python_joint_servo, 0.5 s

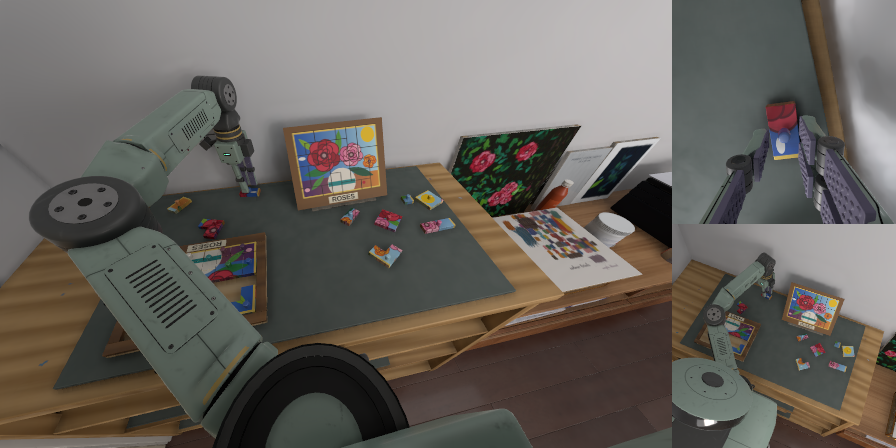R joints -48 106 91 68 75 95 -95, 832 136 50, 0 0 -100, 96 -27 0, 28. Torso joints 606. Base. Camera 234 -16 465, 67 -14 -73, -20 -98 0
arm.servo_j([-0.829, 1.854, 1.586, 1.185, 1.308, 1.662, -1.658])
arm.gripper.move(0.028)
torso.move(0.606)
base.move(0.000, 0.000, 0.000)

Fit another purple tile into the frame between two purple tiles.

arm.servo_j([-0.836, 1.840, 1.594, 1.203, 1.316, 1.645, -1.667])
arm.gripper.move(0.000)
